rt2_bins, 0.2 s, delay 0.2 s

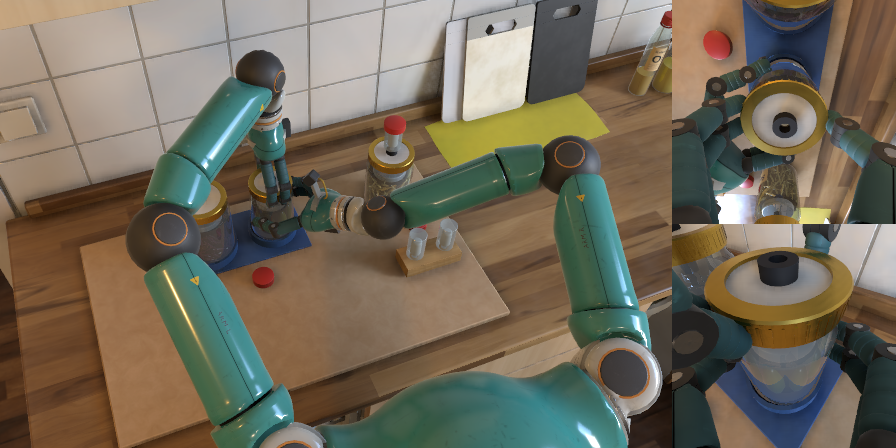R 599 141 84, 64 66 -39, 72 -70 0, 72, tips 0 -46 145, 12 43 146, -12 44 146. L 600 145 145, 0 0 -100, 99 10 0, 67, tips 0 44 145, 12 -40 147, -12 -41 147. Base. Camera -211 270 1021, 61 -19 -77, -27 -96 2

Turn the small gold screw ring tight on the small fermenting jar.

0 128 128 128 128 128 128 139 128 128 128 128 128 128 128 128 128 127 128 128 128 128 92 150 128 128 128 128 128 128 128 128 128 128 128 128
